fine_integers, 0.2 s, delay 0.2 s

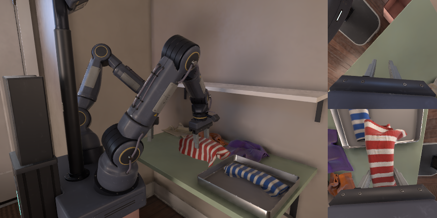R 471 -201 126, 13 1 -99, -99 -1 -13, 59. L 373 62 101, 1 0 -100, 77 64 0, 35. Base. Camera -249 -771 489, 64 74 -22, 76 -65 -1
47056,-20126,12560,-21572,21420,-1343,5931,37306,6162,10129,13283,28417,47,3475,0,0,0

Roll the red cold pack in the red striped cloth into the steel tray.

48043,-26808,12756,-20932,20892,-2522,5341,37314,6182,10123,13283,28417,48,3475,5,-16,0
